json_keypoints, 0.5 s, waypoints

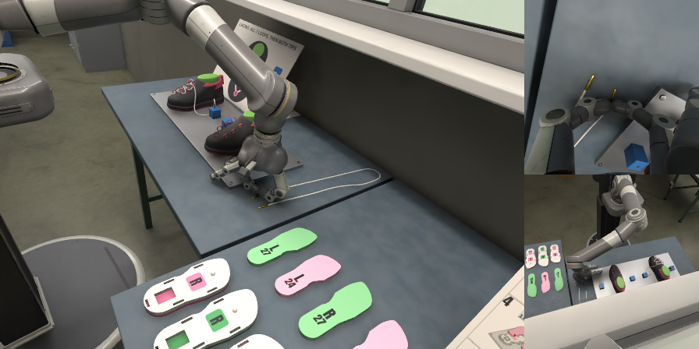R 502 -451 5, 6 9 -99, -31 95 6, 0, tips 0 -12 158, 30 124 157, 0 9 161, -30 124 157. Base. Camera 50 -923 532, 56 59 -58, 76 -64 9
{"arm": {"points": [494.2, -461.7, 124.2, 504.7, -460.7, 4.2, 498.5, -441.8, 5.5], "thumb": [0.0, -12.3, 158.4], "index": [30.3, 124.4, 157.3], "middle": [0.0, 8.9, 161.0], "ring": [-30.3, 124.3, 157.4]}, "base": [0.0, 0.0, 0.000]}

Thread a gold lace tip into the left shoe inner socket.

{"arm": {"points": [484.2, -458.2, 148.2, 495.4, -457.0, 28.3, 487.4, -438.7, 29.4], "thumb": [0.0, -4.8, 154.1], "index": [30.3, 111.7, 167.3], "middle": [0.0, -4.5, 153.3], "ring": [-30.3, 111.8, 167.3]}, "base": [0.1, 0.0, 0.000]}
